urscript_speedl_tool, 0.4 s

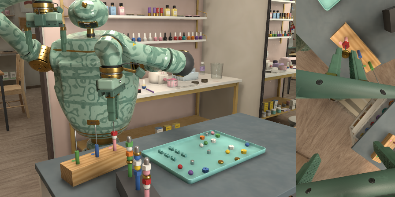R -356 56 1013, 0 100 0, 100 0 -9, 110. L -108 250 827, 0 100 1, -23 1 -97, 16. Base. Camera 410, 0 23 97, 100 1 0

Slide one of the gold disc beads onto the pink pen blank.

speedl(in_tool([0.000, 0.000, 0.000, 0.00, 0.00, 0.00]), a=5) # right
rq_move(0) # right
speedl(in_tool([0.001, 0.000, 0.007, 0.00, 0.00, 0.00]), a=5) # left
rq_move(255) # left
set_base([0.000, 0.000, 0.000])
